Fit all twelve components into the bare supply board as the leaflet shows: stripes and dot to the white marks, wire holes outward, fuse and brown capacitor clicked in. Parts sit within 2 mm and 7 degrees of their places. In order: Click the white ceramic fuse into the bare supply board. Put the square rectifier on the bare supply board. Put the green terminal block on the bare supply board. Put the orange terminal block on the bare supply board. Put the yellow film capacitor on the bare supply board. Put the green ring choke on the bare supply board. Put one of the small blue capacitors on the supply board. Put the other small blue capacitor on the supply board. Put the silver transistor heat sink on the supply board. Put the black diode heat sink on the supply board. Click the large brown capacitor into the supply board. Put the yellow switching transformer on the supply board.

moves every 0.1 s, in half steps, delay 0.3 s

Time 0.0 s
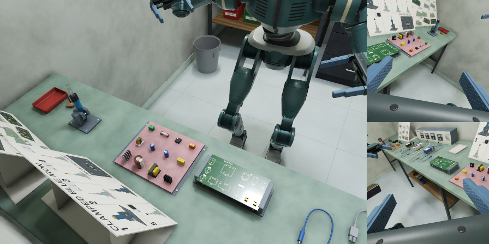C548 R488615480542530414409505458110e487652576 L596632400403525505503491600110e664676443

hold
B504500504
B516501513
B531503526
B544505537
B553506544
B556506547
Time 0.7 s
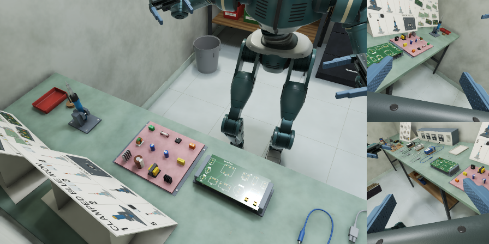C548 R487615466546529416412505453110e483652565 L599632392403525500497491600110e665676440

B555506546
B549506541
B537504532
B523502520
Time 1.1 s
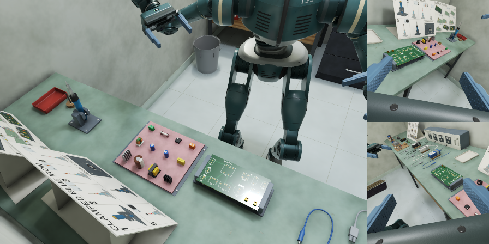C548 R488615432556530423419505442110e470652526 L609632373404525488485491598110e668676427

hold
hold
hold
hold
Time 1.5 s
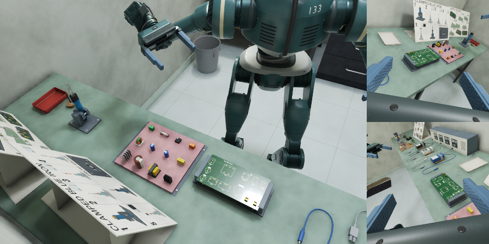C548 R491616414562530427423506437110e466652506 L615633363405525481479491597110e670676421

hold
hold
hold
hold
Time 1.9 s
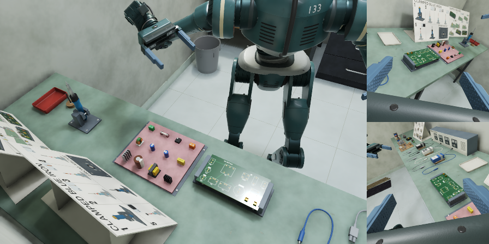C548 R491615415561530427422505437110e466652507 L614632364405524481479491597110e670676422

R502500498500498500500
R505502493500496500500
R507504489500494500500e493498489
R510506485500494502500e492500483
R512508481500492502500e490498479
R515510476500488504500e485494476
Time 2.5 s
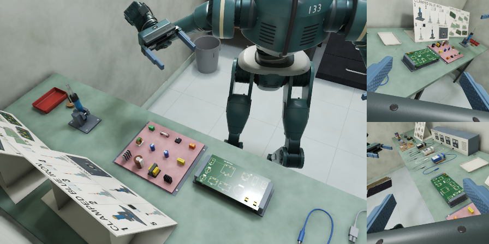C548 R491616414563530429424505435110e465652506 L614632363405524481479491597110e670676422

R519512474500486504500e483492472
R521514471500486504500e483490472
R523516469501486506500e482486470
R525520469503484508500e480482468
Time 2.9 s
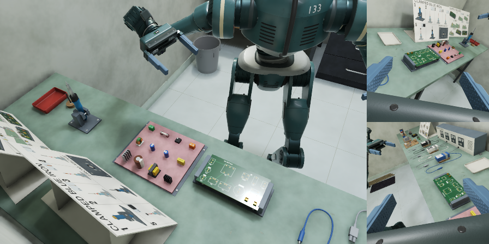C548 R495618409568532434430504429110e462651501 L614632363405525481479491597110e670676422

R525524469503484508500e480480466
R523528469503484510500e480476468
R521532469505486511500e482474468
R519536470506486513500e482472468
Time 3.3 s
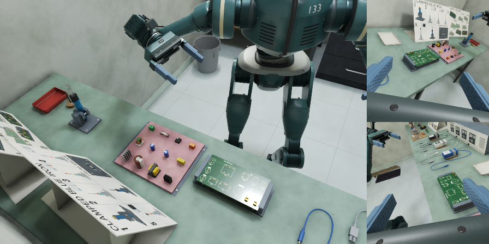C548 R500622403573536442438502422110e458647493 L614632363405525481479491597110e670676422

R515542472506486515500e482470470
R509546477508488517500
R502548480508490517500
R494550483508492517500
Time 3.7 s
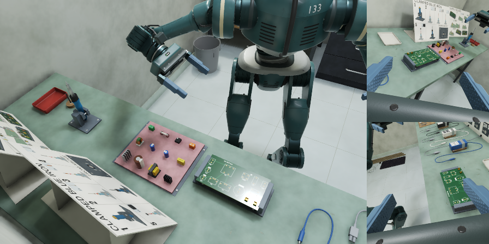C548 R505630395576546454448499414110e454640486 L614632363405525481479491597110e670676422

R484552488508494517500e489462491
R477554493508496519500e489456495
R469556495510498519500e491458495
R462554500510500519500e492458503
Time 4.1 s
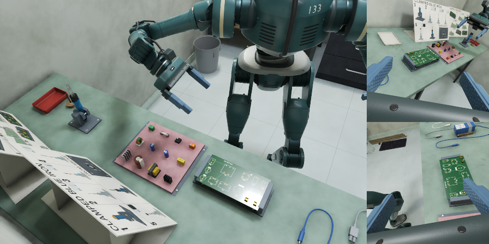C548 R504641391572558462454498411110e451632483 L614632363405525481479491597110e670676422

R457552507510500519500e494460505
R451548512510502517500e497464506
R447546514508502517500e497466510
R446544518508504517500e499470512
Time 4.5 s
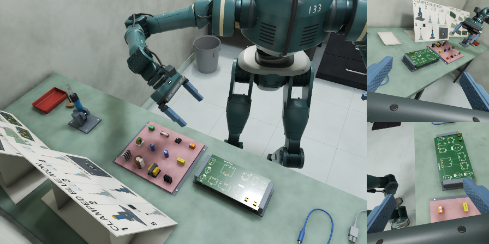C548 R496653391563571468455499410110e449623483 L614632363405524481479491597110e670676422

R446538520508504515500e500476516
R448536522509504511500e502478516
R452532524507504511500e502478514
R456528523507506509500e502480514
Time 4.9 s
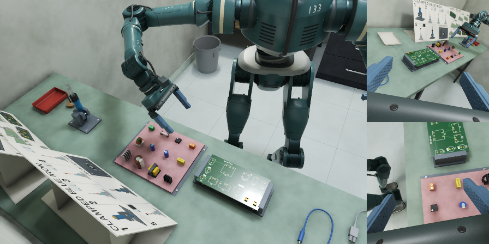C548 R485662394554579470454498411110e449616485 L614632363405524481479491597110e670676422

R462524522507506507500e501484512
R468518520505504507500e501490512 Le502500498
R474514517503502506500e499492510
R479508512502502504500e499494508
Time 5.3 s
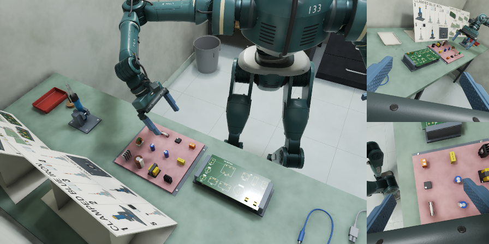C548 R475669399547584473450500413110e449612488 L614632363405524481479491597110e671677421

R487508510e498498504
hold
hold
hold
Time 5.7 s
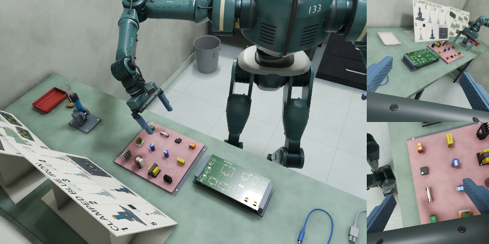C548 R470672402543586474449500414110e450611490 L614632363405524482479491597110e671676422

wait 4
R504514502500500500460
R506526503500500502460
R506532503500500502460
R506532503500502500460
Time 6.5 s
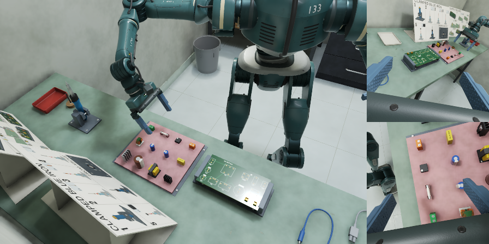C548 R470672402543586474449500414110e450611490 L614632363405524481479491597110e671676422

R506532503500502500460
R504530504500500500460
R502528502500500500460
R502526502500500500460
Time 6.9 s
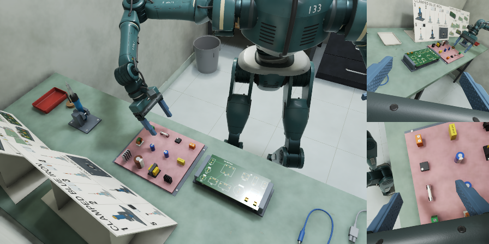C548 R471680403542587474448500415074e450612490 L614632363405524482479491597110e671676422

R502520500500500500463
R500514500
hold
hold
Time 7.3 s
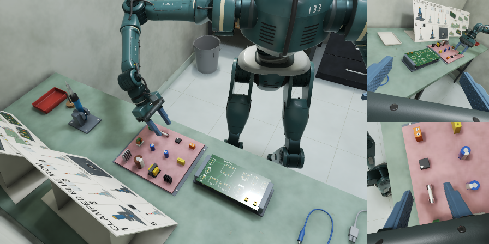C548 R472685403543587474448500415042e449613489 L614632363405524481479491597110e671676422

R500500500
hold
hold
R500510500
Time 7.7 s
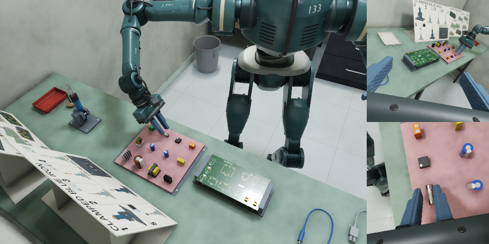C548 R472687403543587474448500415019e449614488 L614632363405524481479491597110e671676422

R500518498
R500516498
R498510498
hold
R500502500
R500500500500500500482
